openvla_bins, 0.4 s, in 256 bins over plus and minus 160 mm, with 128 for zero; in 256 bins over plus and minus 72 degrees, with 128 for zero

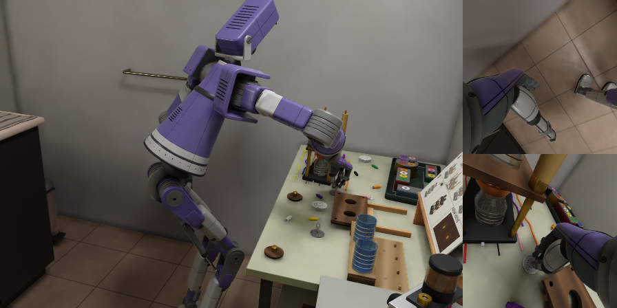R 420 120 1687, -5 93 37, 88 -14 46, 6, tips 15 33 124, 24 53 126, 6 55 125, -10 41 58. L -248 239 2162, -28 82 -50, -4 -53 -85, 96, tips 15 12 123, 21 -106 124, 4 -106 125, -13 -107 122. Base. Camera 1512, 5 -93 -37

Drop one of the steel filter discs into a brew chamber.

128 116 123 128 128 128 0 128 129 127 128 128 128 128 127 127 128 129 127 128 128 128 128 128 128 255 128 128 128 128 128 128 128 128 128 128 128 128 128 128 128
